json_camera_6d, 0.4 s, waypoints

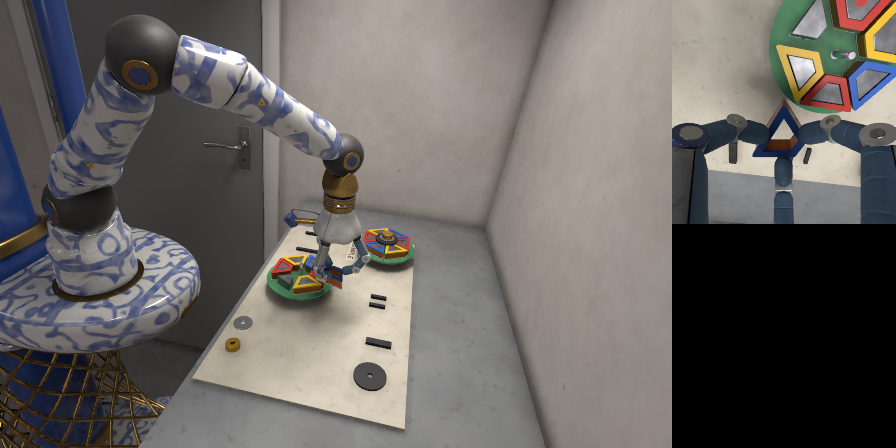R -5 100 791, -7 88 47, 53 -37 76, 32, tips 0 -24 133, 21 12 133, -21 11 132. Base. Camera 561, 8 -88 -47
{"arm": {"position": [-0.005, 0.100, 0.791], "rotation": [-0.843, -0.301, 0.446, 0.534, -0.366, 0.762], "gripper": 0.032, "thumb": [0.000, -0.024, 0.133], "index": [0.021, 0.012, 0.133], "middle": [-0.021, 0.011, 0.132]}, "base": [0.000, 0.000, 0.000]}

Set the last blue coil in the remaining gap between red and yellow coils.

{"arm": {"position": [-0.087, 0.083, 0.812], "rotation": [-0.758, -0.359, 0.544, 0.647, -0.317, 0.693], "gripper": 0.017, "thumb": [0.000, -0.016, 0.128], "index": [0.009, 0.004, 0.125], "middle": [-0.010, 0.006, 0.126]}, "base": [0.000, 0.000, 0.000]}
